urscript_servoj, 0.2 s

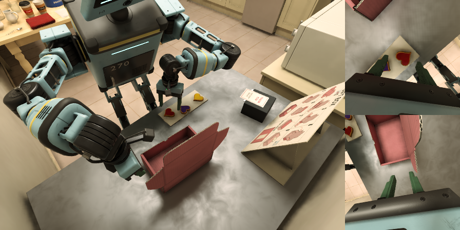R joints 128 28 -84 59 104 -97 -59, 640 -202 1026, -2 24 -97, 100 4 -1, 36. L joints 100 30 -77 131 73 -98 48, 366 67 873, 10 -10 -99, -76 -65 -1, 75. Torso joints 376. Base. Camera 913 -232 1555, -55 31 -77, 52 85 -3
servoj([2.2373, 0.4896, -1.4621, 1.0238, 1.8189, -1.6848, -1.0221]) # right
rq_move(171) # right
servoj([1.7524, 0.5150, -1.3451, 2.2820, 1.2765, -1.7090, 0.8333]) # left
rq_move(81) # left
set_torso([0.376])
set_base([0.000, 0.000, 0.0000])

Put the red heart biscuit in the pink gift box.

servoj([2.2454, 0.3574, -1.4653, 0.7544, 1.7921, -1.7284, -1.1950]) # right
servoj([1.7527, 0.5145, -1.3449, 2.2821, 1.2764, -1.7090, 0.8342]) # left
set_base([0.000, 0.000, -0.0003])
